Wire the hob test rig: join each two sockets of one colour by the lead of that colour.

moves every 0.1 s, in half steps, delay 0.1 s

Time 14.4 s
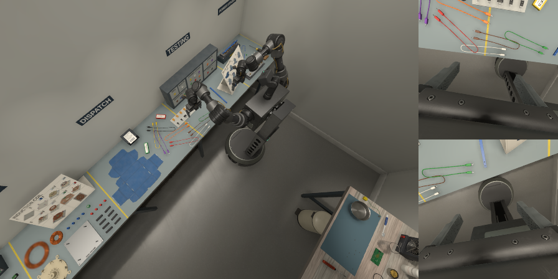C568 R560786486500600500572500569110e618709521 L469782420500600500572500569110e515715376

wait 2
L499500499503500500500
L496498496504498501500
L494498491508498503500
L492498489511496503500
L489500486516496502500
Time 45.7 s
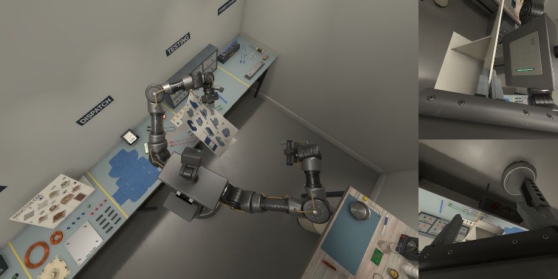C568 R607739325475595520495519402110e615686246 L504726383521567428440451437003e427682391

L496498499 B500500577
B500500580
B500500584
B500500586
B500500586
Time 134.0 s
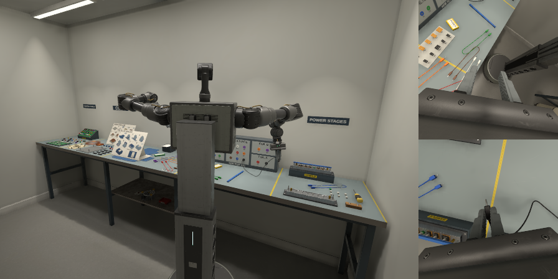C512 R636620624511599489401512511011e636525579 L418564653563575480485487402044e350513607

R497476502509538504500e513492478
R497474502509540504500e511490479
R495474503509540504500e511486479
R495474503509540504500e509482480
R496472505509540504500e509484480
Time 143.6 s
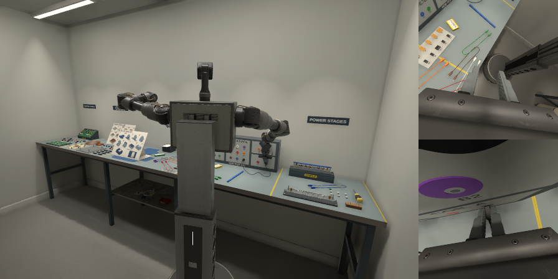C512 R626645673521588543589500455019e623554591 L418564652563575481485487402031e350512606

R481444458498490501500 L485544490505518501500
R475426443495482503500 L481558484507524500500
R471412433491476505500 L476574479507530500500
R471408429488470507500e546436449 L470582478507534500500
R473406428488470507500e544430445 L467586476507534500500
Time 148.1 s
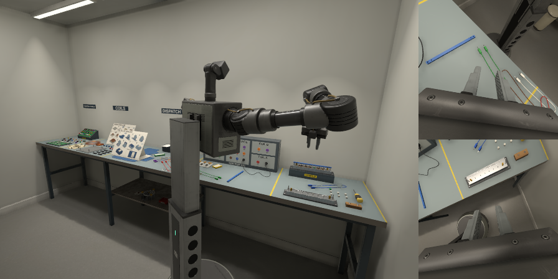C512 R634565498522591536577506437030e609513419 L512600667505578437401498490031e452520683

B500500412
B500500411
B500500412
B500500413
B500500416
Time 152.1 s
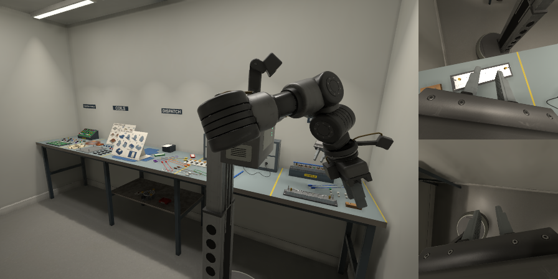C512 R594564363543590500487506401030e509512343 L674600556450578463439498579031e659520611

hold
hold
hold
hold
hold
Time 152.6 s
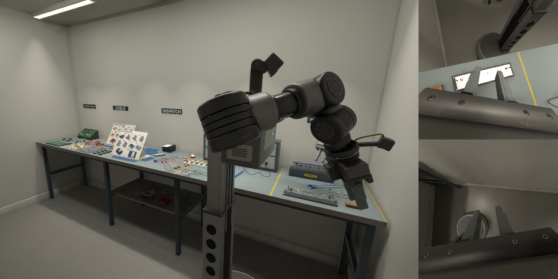C512 R594564362543591500486506401030e508513343 L675600554449578463439498579031e660520610

hold
hold
hold
hold
L502508515499500498500
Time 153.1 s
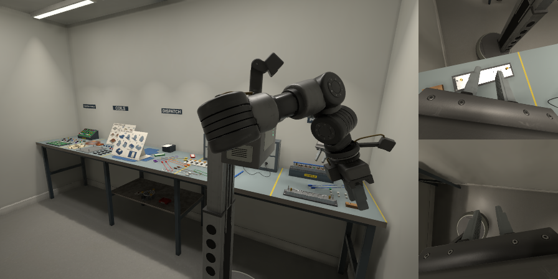C512 R594565362542591500486506401030e508513343 L675600554449578463439498579031e660520610

L509520530498500497500
L517536551495502496500
L523548565494504494500
L527558580498506492500
L529562587500508488500
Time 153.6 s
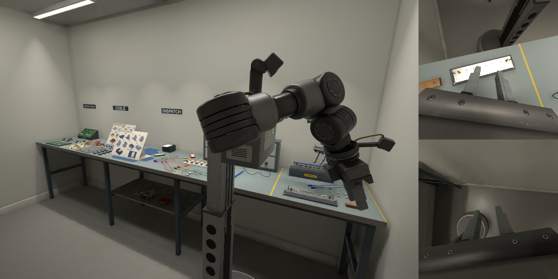C512 R594565362543591500486506401030e508513343 L678608565451578461441503580031e660523612

L529564595502512487500
L528566593506516487500
L528570588511522487500e526530470
L528576586513528487500e531540458
L525578572513534490500e534552449
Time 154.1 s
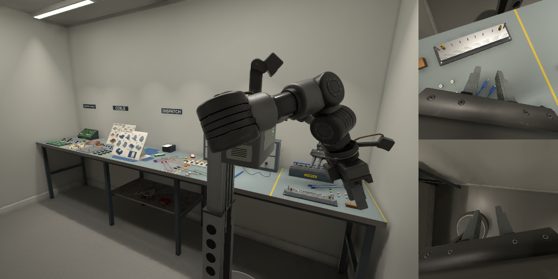C512 R594564362543590500486506401030e508512343 L685624588455585471452505588031e663528607

L520580556509536492500e531560446
L511576538509536495500e527560448
L506568525507534496500e520558455
L506552513505528497500
L502538508503520498500
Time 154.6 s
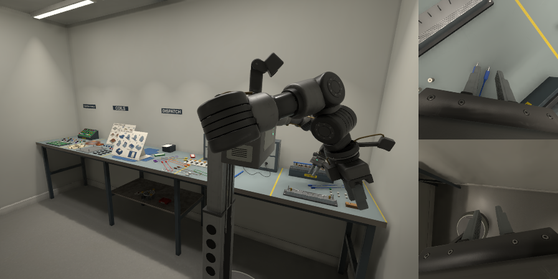C512 R594565362542591500486506401030e508513343 L689643599454588490480500598031e670542595

L502520503
hold
hold
hold
L501512502500502500500
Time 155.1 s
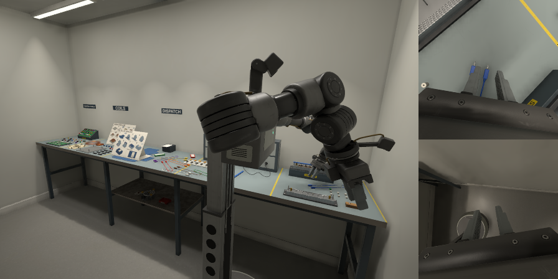C512 R594565362542591500486506401030e508513343 L689646600454588494486499599031e672546591

L504528502500504500500
L507546503500506500500
L510556505500506500500
L507554503
L502546503
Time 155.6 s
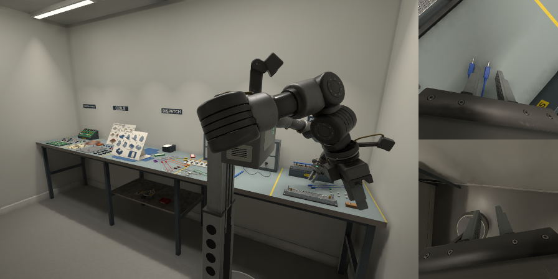C512 R594565362542591500486506401030e508513343 L691654600453588496490499599031e672555584

L499536503
L498530501
L497518499500502500500
hold
hold
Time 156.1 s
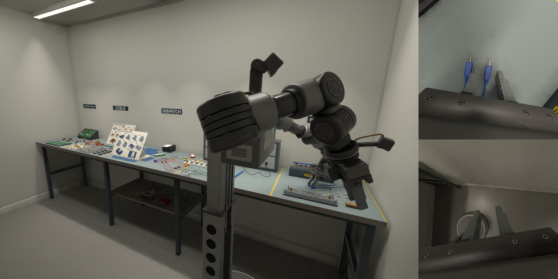C512 R594564362543591500486506401030e508513343 L690663600453588496491499600031e671565579

hold
hold
L500500500499500498469
hold
hold
hold
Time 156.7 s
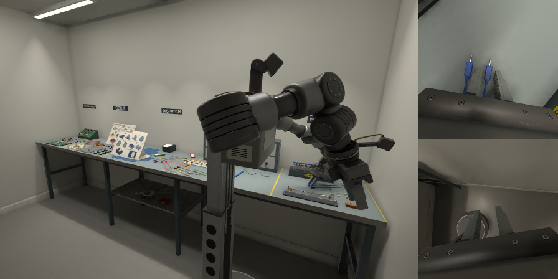C512 R594565362542591500486506401030e508513343 L691663600454589496491500600017e671565579

hold
hold
L500488500
L500472500
L505452504502494499500
L514436512504484495500
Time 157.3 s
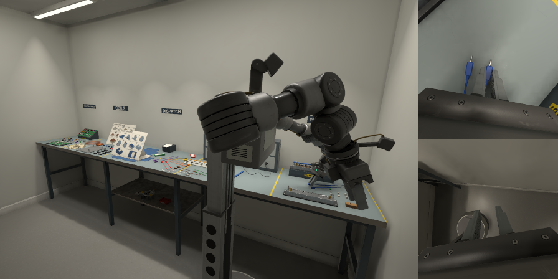C512 R594565362542591500486506401030e508512343 L691660600454589496491500600011e671562581

L524430521505474492500
L532434525506466491500
L535438528507462489500
L536440529509460488500
L536440529508462486500
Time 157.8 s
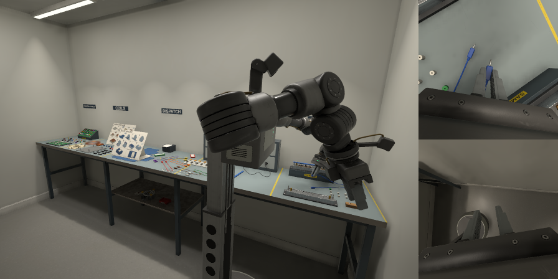C512 R594565362542591500486506401030e508513343 L698644606463592490466496594011e672549590

L536440529506462487500
L536440529506462487500
L536440529506460487500
L536440529506460487500
L538438528505462485500
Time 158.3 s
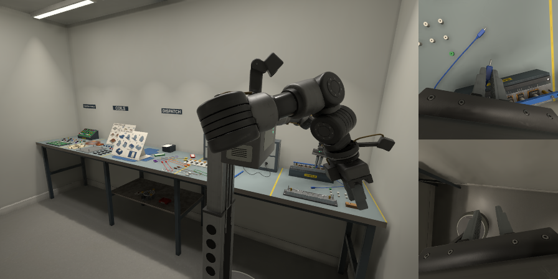C512 R594565362542591500486506401030e508513343 L707629613478596486437497577011e669540598

L536438529503462486500
L535436530503462486500e487466522
L531436532502460487500e483460526
L528436530502462487500
L521436531500460488500
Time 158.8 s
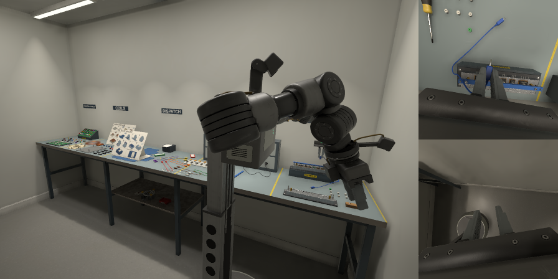C512 R594565362542591500486506401030e508513343 L715613621494598484415504552011e666531604

L519434531498460489500e482470520
L512434532495460491500e486470520
L510436532493462492500e486468515
L507438531493460492500e485474514
L506438529492460491500e481478519
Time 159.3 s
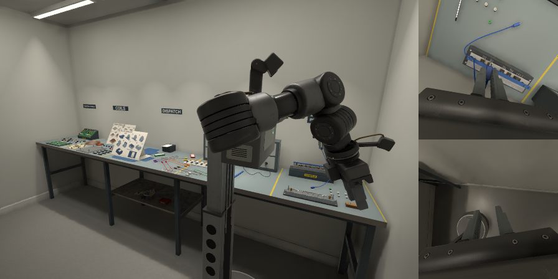C512 R594565362542591500486506401030e508513343 L719597629509598481403512520011e661523610

L504438530489462490500e479476520
L506438529487464489500e477472521
L508436525486464488500e477474521
L512438521483466487500e476476522
L515436514480468486500e478476518
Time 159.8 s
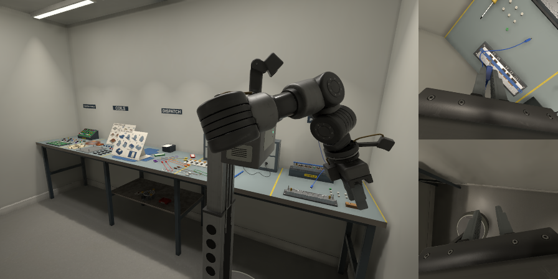C512 R594564362543591500486506401030e508513343 L721581636525594476403522486011e656516614

L521432504476470484500e479478515
L524430493474474483500e480480514
L525428483471478483500e483482510
L525428471467482485500e486484508
L522432463464486487500e490488506
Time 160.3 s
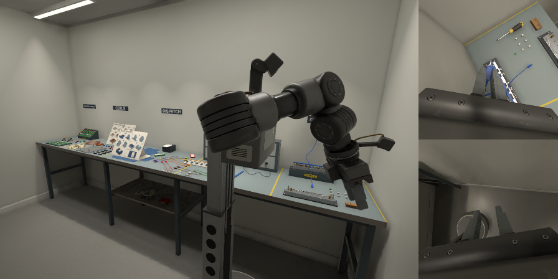C512 R594564362542591500486506401030e508512343 L726564635543583464413528459011e651511618

L520432455461492486500e491490505
L518434452459496487500e495492503
L515434447461500489500e496494505
L509436445460502492500
L505434443460506492500
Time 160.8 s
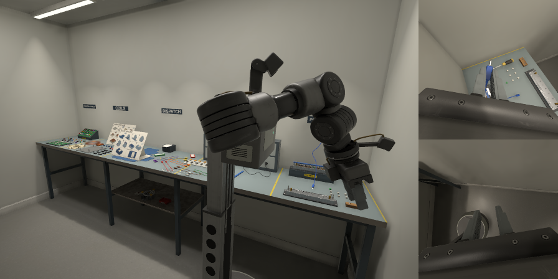C512 R594565362542591500486506401030e508512343 L731547624553562443418521446011e649508619

L503430440458508493500e493498504
L497424434461512493500e488500512
L492418428462516495500e485498514
L485412425465520496500e484494512
L479408422467522496500e487490506
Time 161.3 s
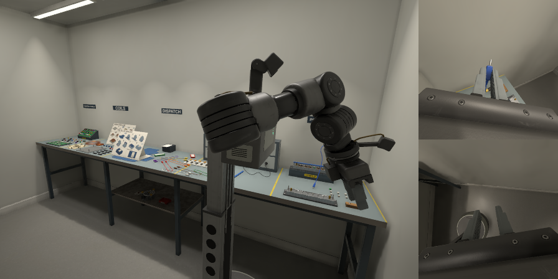C512 R594564362542591500486506401030e508512343 L731529607549536421414507449011e647507621

L472406419475524497500e487488506
L469404418482524497500e488482503
L466408417490524499500e488478503
L464414417496524500500e490474499
L459422413502524499500e494474494
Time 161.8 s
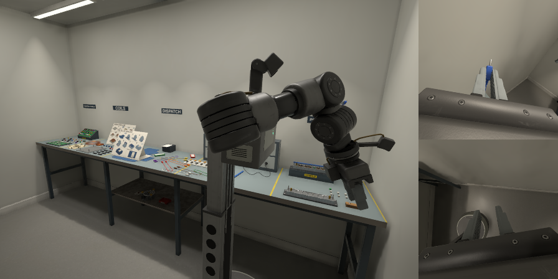C512 R594564362542591500486506401030e508513343 L724506588533522408406501467011e644504622

L455432410504524500500e496476493
L449442407510524501500e496478493
L443452406511526503500
L436462406515526502500
L429470405518526503500
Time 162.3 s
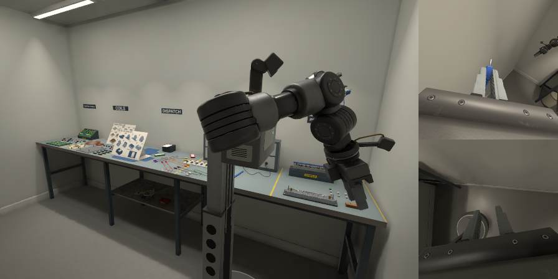C512 R594565362542591500486506401030e508512343 L712491565513528405401501487011e643497620

L424478408521526504500
L422482409523524503500e498468485
L420486410524522502500e493464485
L418488411528522500500e494454475
L418490414528520500500e501448467
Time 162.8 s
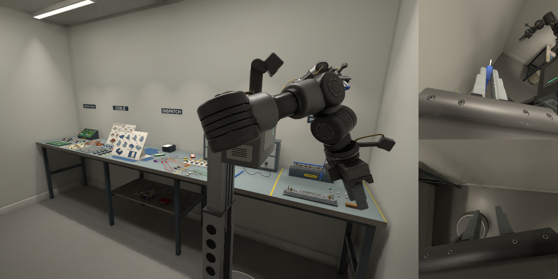C512 R594565362542591500486506401030e508512343 L693486542493546412400500508011e643490616

L422490414529518499500
L424490413528516497500
L426490412529516494500
L425490410528516492500
L425490410525514492500
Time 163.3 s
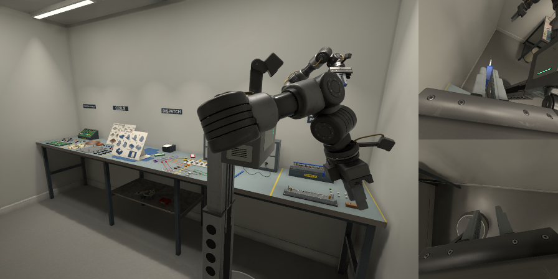C512 R594565362542591500486506401030e508513343 L673484520483568428403499522011e644476606

L426490412524512493500e497446437
L426490412521512492500e492444432
L429492417518512491500
L430492419515512493500
L440492431512508493500
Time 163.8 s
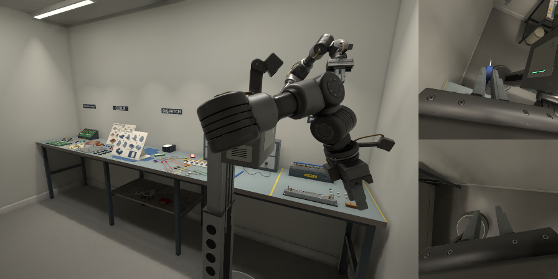C512 R594565362542591500486506401030e508513343 L655482498482581445405501533011e643462589

L456494447509506495500
L474496469
L488498488
L498498501500500500500
hold
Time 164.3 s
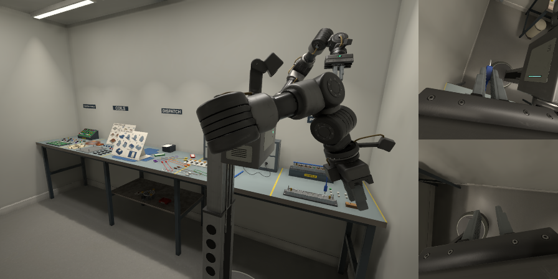C512 R594565362543591500486506401030e508513343 L647481488482585450407501536011e642457578

hold
hold
L499500498
hold
B494500500
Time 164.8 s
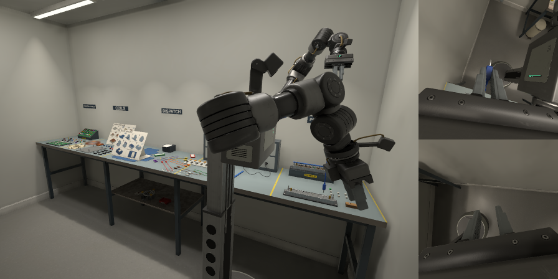C512 R594565362543591500486506401030e508513343 L647481488482585450407501536011e642456578

B481500500
B466500500
B453500499
B444500499
B440500499
